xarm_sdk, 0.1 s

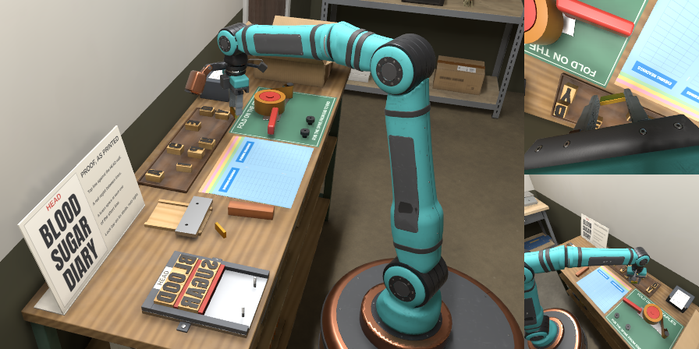R 501 -533 101, 0 -1 -100, -26 97 -1, 44. Camera 662 1046 942, -13 -81 -57, -99 14 2
arm.set_servo_cartesian([501.3, -532.6, 100.6, -179.7, -0.3, -165.0])
arm.set_gripper_position(341)

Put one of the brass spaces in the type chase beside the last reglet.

arm.set_servo_cartesian([512.2, -450.0, 102.6, -180.2, 0.0, -152.1])
arm.set_gripper_position(255)
